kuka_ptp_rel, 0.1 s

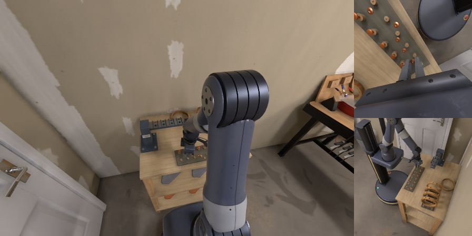R joints -1 29 110 0 40 -73, 410 8 70, 1 0 -100, -96 28 -1, 13. Torso joints 539. Base. Head -10 43. Camera 22 139 711, 72 -12 -68, -17 -99 0

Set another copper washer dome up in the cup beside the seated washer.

PTP_REL {A1 -2.17, A2 -1.17, A3 -2.24, A4 -0.47, A5 2.41, A6 1.00}
GRIP(0.0)
